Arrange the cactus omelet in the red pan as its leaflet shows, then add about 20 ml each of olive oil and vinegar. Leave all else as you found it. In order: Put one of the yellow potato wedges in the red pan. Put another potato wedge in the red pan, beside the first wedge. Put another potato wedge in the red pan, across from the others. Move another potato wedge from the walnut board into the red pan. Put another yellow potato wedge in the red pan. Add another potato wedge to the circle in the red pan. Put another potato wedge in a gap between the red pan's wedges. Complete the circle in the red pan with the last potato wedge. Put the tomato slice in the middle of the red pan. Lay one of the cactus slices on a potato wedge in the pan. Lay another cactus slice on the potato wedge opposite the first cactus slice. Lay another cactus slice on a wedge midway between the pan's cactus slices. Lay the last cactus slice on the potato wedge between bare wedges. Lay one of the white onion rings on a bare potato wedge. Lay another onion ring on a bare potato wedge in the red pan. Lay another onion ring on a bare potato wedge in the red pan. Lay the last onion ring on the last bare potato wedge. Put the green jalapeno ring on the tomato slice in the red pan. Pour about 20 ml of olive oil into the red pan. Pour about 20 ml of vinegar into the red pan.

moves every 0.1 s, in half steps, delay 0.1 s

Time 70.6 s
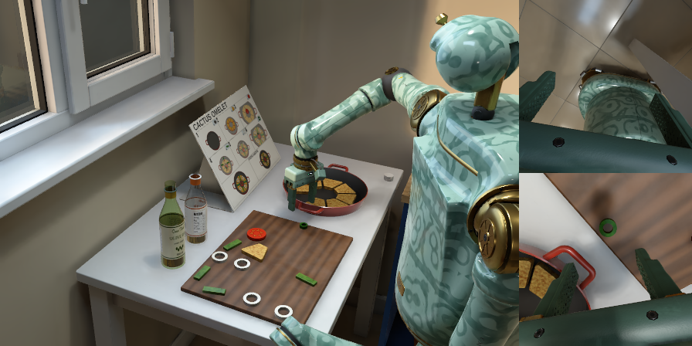C528 R532709588500600500424500435067e597624613 L521741438499600500504500600110e592690420

R433502413500486500500
R431504411500486500500
R431506411499486502500e425560459
R433508413499486502500
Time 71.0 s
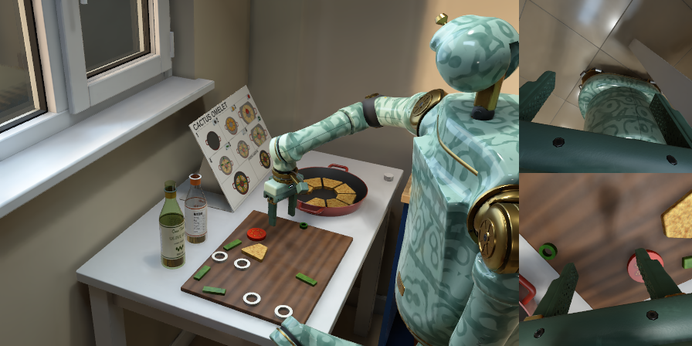C528 R519710572500600499430500428067e582640606 L521741438499600500504500600110e592690420

R440512419500486500500
R450516430500488500500
R461520448500492503500
R475520468500494503500
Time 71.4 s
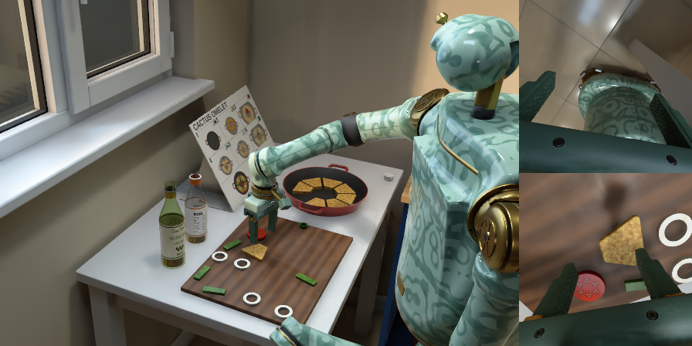C528 R508713556500600500437500422067e569648595 L521741438499600500504500600110e592690420

R489512485
R498504496
hold
R502500501500500500500
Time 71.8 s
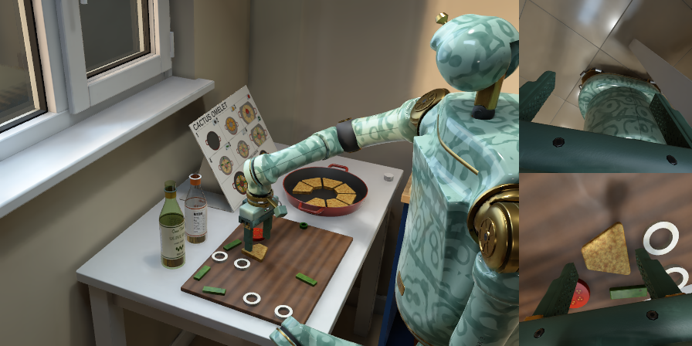C528 R506715554500600499438499421067e567650594 L521741438499600500504500600110e592690420

R502502501
R500518500
R501536498
R501534498
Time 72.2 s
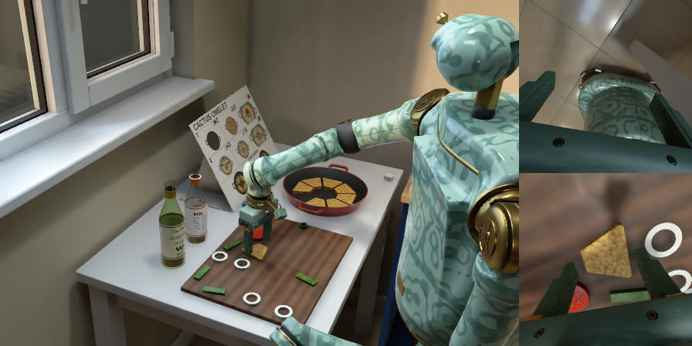C528 R506719554500600499438500421067e567652592 L521741438499600500504500600110e592690420

R500522500
R500510500
hold
hold
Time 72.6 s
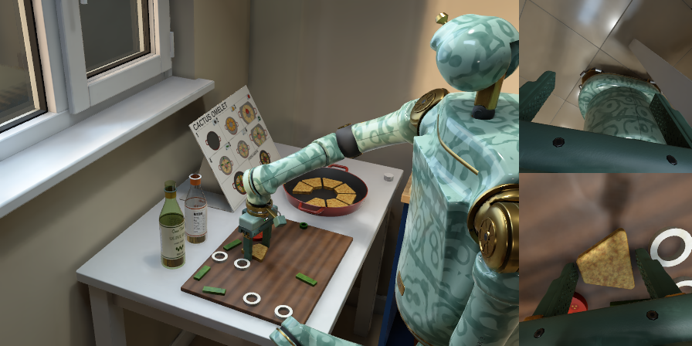C528 R506722554500600500438500421067e567653591 L521741438499600500504500600110e592690420

R501498498501500498485
hold
hold
hold
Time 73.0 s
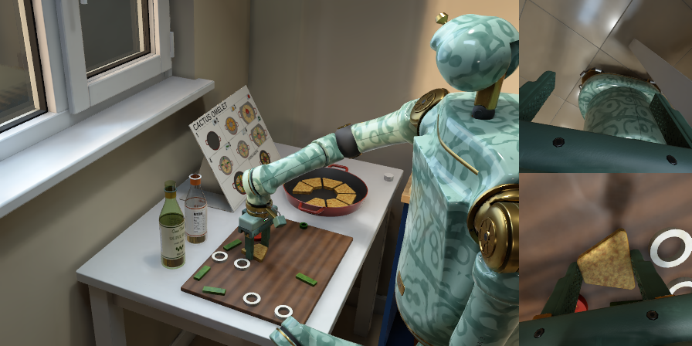C528 R506722554501600500438501421055e567653591 L521741438499600500504500600110e592690420

R502496501
R502480501
R502464504499502502500
R510458519499504502500
R520458541500508500500
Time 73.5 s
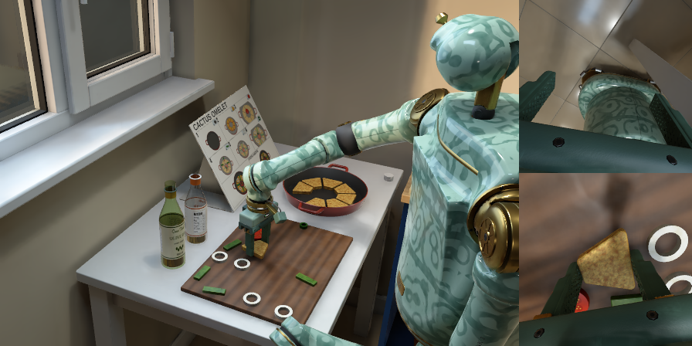C528 R507717555500600500437500422055e568650594 L521741438499600500504500600110e592690420

R530462563500512500500
R540466579500514500500
R544472586501516498500
R543476588501516498500
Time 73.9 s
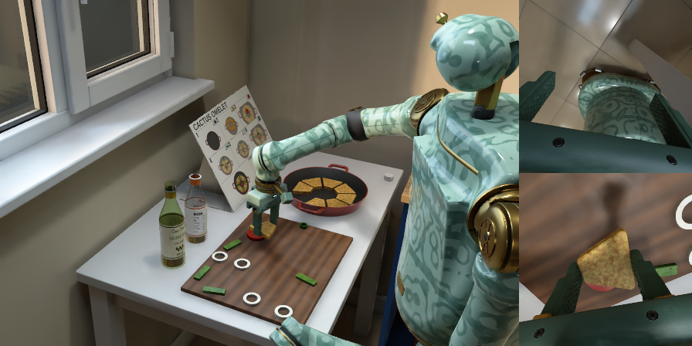C528 R514709570500600500431500428055e579640604 L521741438499600500504500600110e592690420

R543480588500516500500
R545484589498516499500
R545486589498516499500
R545488592500516500500
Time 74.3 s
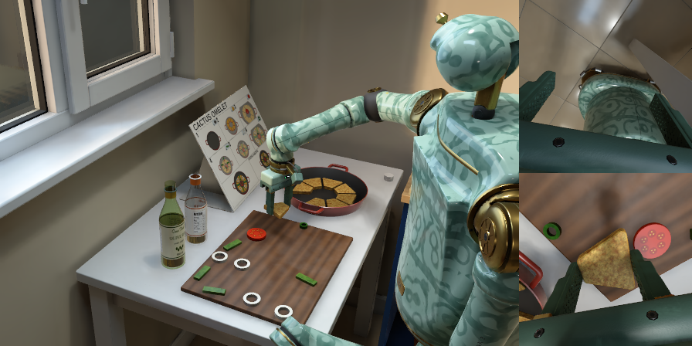C528 R523706589500600500422500437055e591628611 L521741438499600500504500600110e592690420

R543492590501516498500
R545498592501516498500
R546502590500516500500
R544508586500516500500
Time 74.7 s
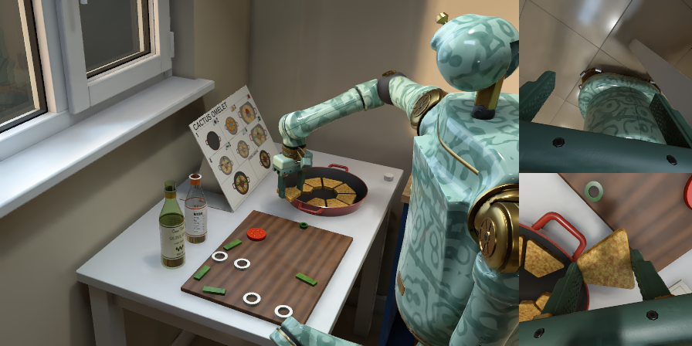C528 R534705612500600500414500449055e599618614 L521741438499600500504500600110e592690420

R543516588501516498500
R541526584501516498500
R535540570502514501500
R525548553502512501500
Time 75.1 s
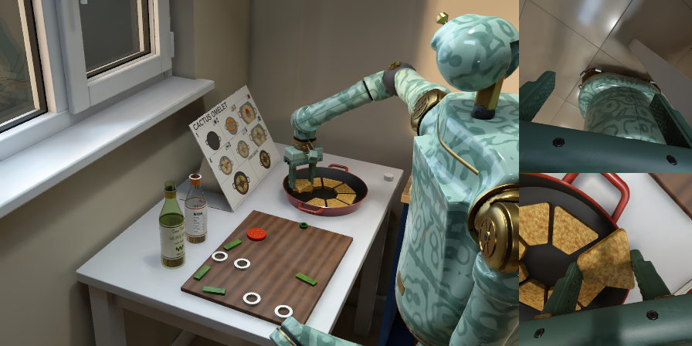C528 R542710628501600500409501458055e601616614 L521741438499600500504500600110e592690420

R517548533500510500500
R508538512500506500500
R503522503
R500506500
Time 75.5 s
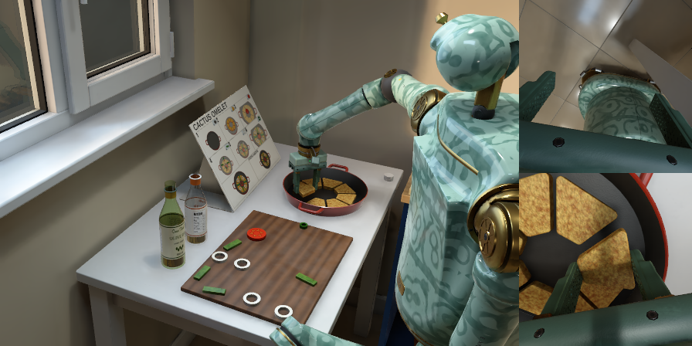C528 R545719634501600499407500464055e600621614 L521741438499600500504500600110e592690420

hold
hold
R498514496502500501500
R497526497
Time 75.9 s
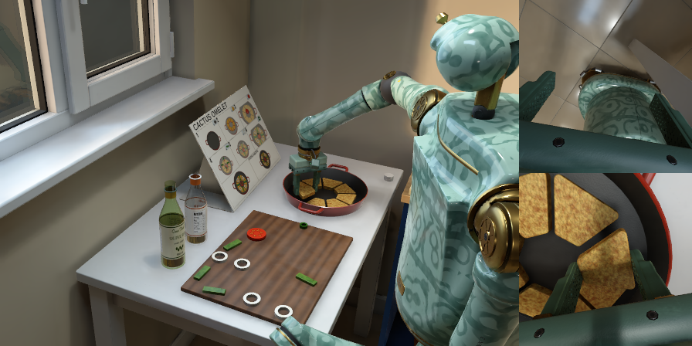C528 R545721634500600500407500464055e599622613 L521741438499600500504500600110e592690420

R498524499502498501500
R500516497500498500509
R501508498500500500500
hold
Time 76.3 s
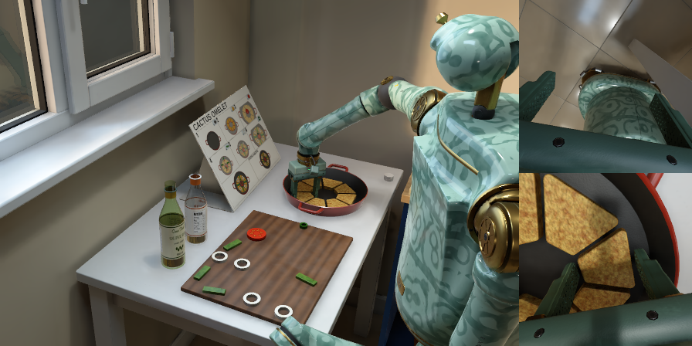C528 R544725634500600500407500463064e598625613 L521741438499600500504500600110e592690420

hold
R500496500
R500480500
R500462497
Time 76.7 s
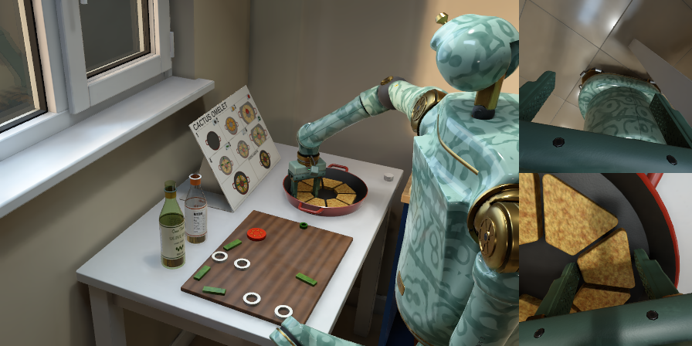C528 R544723634500600500407500463064e599624613 L521741438499600500504500600110e592690420

R495446490
R486440477500500500504
R470442453
R454452431500498500500
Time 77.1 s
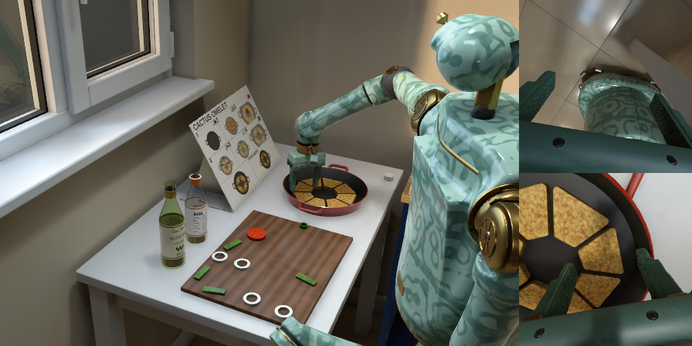C528 R541711628500600501407500463068e601617614 L521741438499600500504500600110e592690420

R446466422
R443480416
R443490413498498499500
R443496413
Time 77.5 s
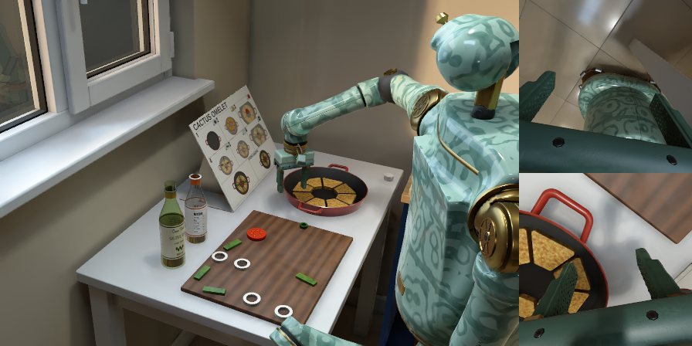C528 R529706611500600501408500462068e596623613 L521741438499600500504500600110e592690420

R441502412
R443508413499498502500
R441514412
R443518416e440546469
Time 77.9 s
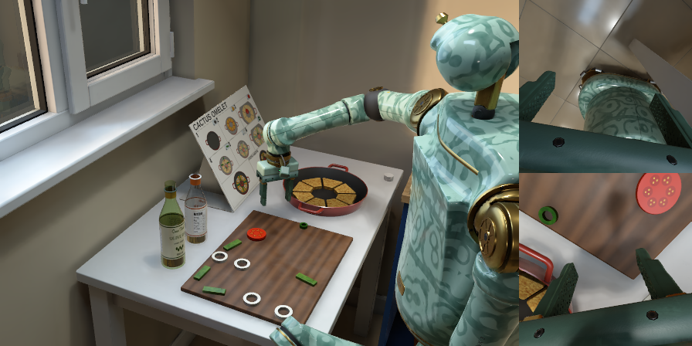C528 R514708589500600500408500461068e585635608 L521741438499600500504500600110e592690420

R448524423502498501500
R457528436
R471530454
R482528471
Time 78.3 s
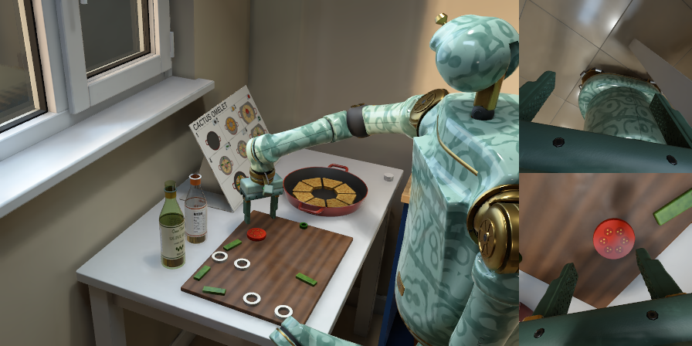C528 R506714577500600501408500460068e574644601 L521741438499600500504500600110e592690420

R492518488
hold
R500498500
hold
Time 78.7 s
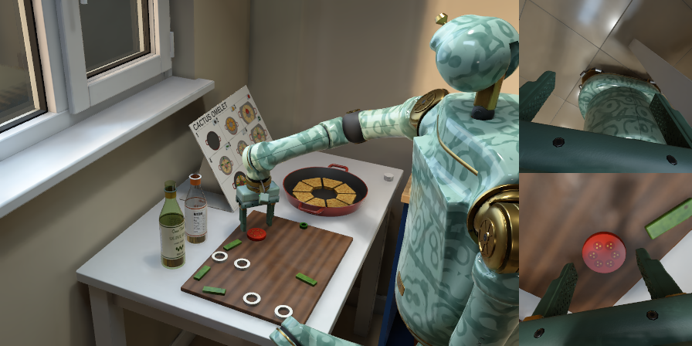C528 R505716576500600501408500460068e573645599 L521741438499600500504500600110e592690420

R501502498
R503518500498498499500
R504532498
R503530497
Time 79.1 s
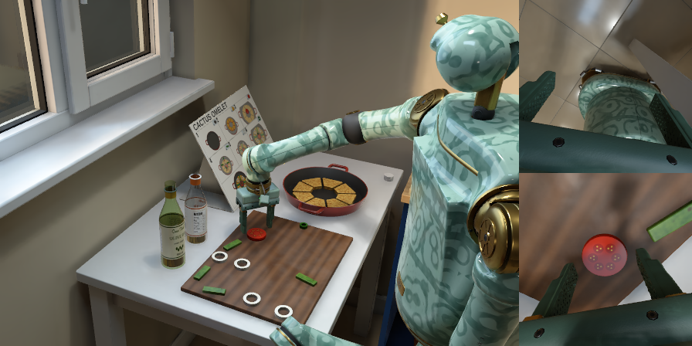C528 R505719575500600500409500459068e572647598 L521741438499600500504500600110e592690420

R501522498
hold
hold
hold
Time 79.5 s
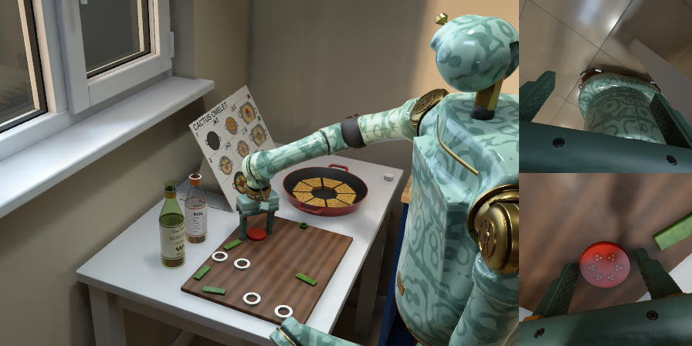C528 R506722575500600500409500459068e572648598 L521741438499600500504500600110e592690420

R502500501500500500489
hold
hold
R500498500
R500498500500500500496
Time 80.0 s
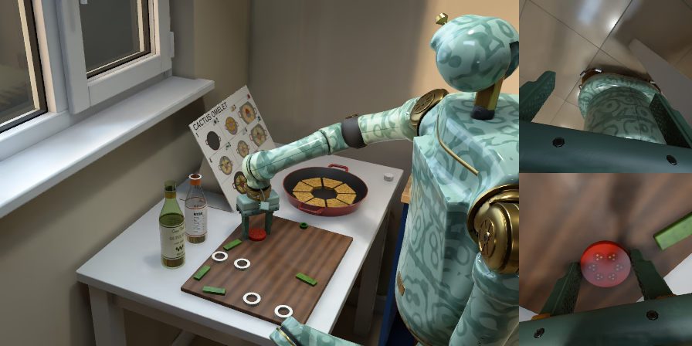C528 R506722575500600500409500459057e572648598 L521741438499600500504500600110e592690420

hold
hold
hold
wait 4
R500482500
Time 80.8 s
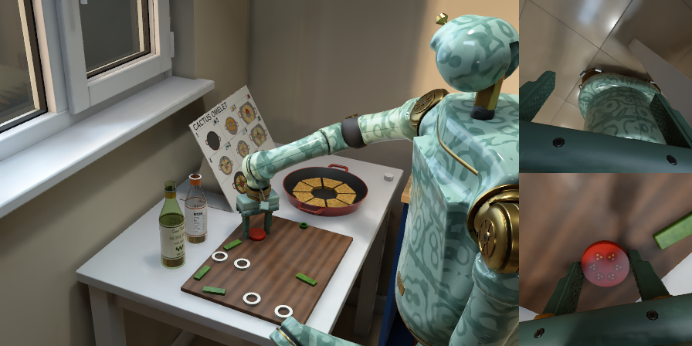C528 R506722575500600500409500459053e572648598 L521741438499600500504500600110e592690420

R503464503
R517458517
R535464539500502500500
R552472559
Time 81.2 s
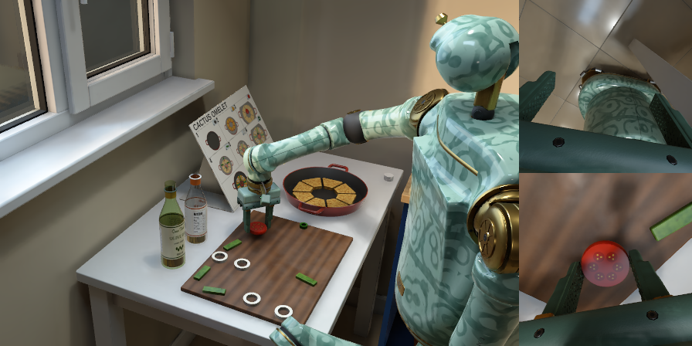C528 R508715578500600500409500459053e577643603 L521741438499600500504500600110e592690420

R562476572
R568482577
R569488579498502499500
R568490577
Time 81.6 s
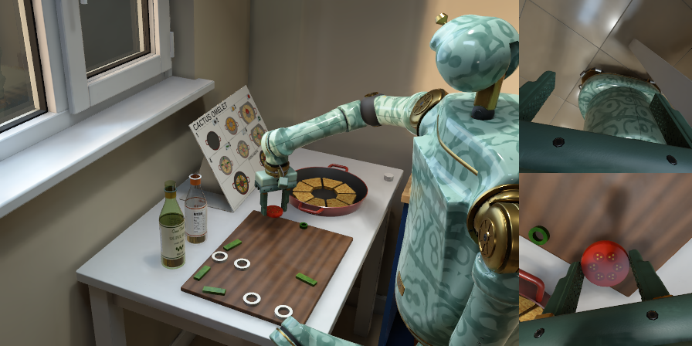C528 R522711594500600500408500460053e591631611 L521741438499600500504500600110e592690420

R568492577
R568496577
R569498579500502500500
R569502579
